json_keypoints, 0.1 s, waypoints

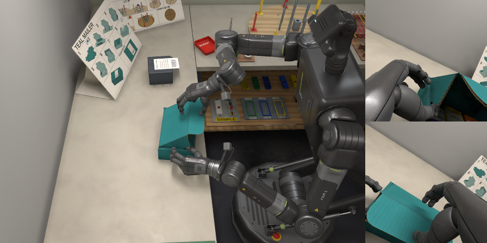R 514 1 930, 15 6 -99, 99 -7 14, 56, tips 15 11 124, 24 82 125, 6 82 125, -10 40 66, -22 39 60. L 551 113 835, 46 -82 -33, -89 -41 -19, 39, tips 19 -20 124, 24 -74 125, 6 -74 125, -10 -40 66, -21 -39 60. Base. Camera 572 926 1922, -2 -66 -75, -100 0 2
{"right": {"points": [496.0, -6.4, 1048.1, 475.9, 4.0, 924.2, 551.1, -1.3, 935.0], "thumb": [14.8, 11.0, 124.0], "index": [23.9, 82.1, 125.2], "middle": [6.2, 82.1, 125.3], "ring": [-10.0, 40.0, 66.2], "little": [-21.5, 38.9, 59.9]}, "left": {"points": [496.7, 211.7, 875.1, 525.0, 100.5, 829.2, 577.7, 124.9, 840.7], "thumb": [18.8, -20.2, 124.0], "index": [23.6, -74.2, 125.1], "middle": [6.3, -74.5, 125.2], "ring": [-9.6, -40.4, 66.1], "little": [-21.3, -39.3, 59.8]}, "base": [0.0, 0.0, 0.000]}

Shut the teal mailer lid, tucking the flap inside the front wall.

{"right": {"points": [493.9, -6.4, 1023.9, 478.9, 3.2, 899.2, 553.9, -1.5, 913.3], "thumb": [14.8, 11.1, 124.0], "middle": [6.2, 82.3, 124.5], "ring": [-10.6, 40.0, 65.9], "little": [-21.1, 38.9, 59.5]}, "left": {"points": [497.0, 211.6, 872.7, 524.8, 100.3, 826.3, 578.5, 125.1, 838.1], "thumb": [12.3, -18.1, 124.6], "index": [23.7, -74.2, 125.1], "middle": [6.3, -75.4, 125.1], "ring": [-9.6, -40.4, 64.9], "little": [-21.4, -39.6, 59.1]}, "base": [0.1, -0.5, 0.000]}
